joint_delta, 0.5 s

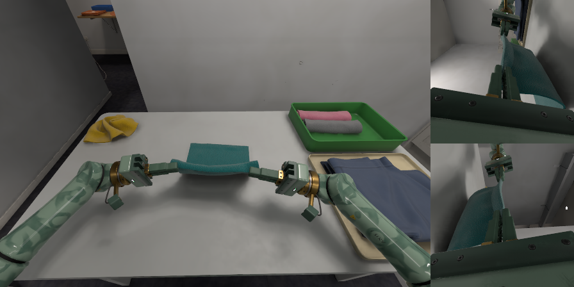R joints 19 41 -23 110 140 -54 12, 459 -104 144, 23 97 3, -18 2 98, 4. L joints 27 41 -27 102 149 -64 10, 475 115 145, 13 -99 3, 21 0 -98, 5. Torso joints 236. Base. Head 0 45. Camera 192 0 523, 71 0 -71, 0 -100 0

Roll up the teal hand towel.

R492469526486502463419496 L492473526486501467427501 B500500500 E500500
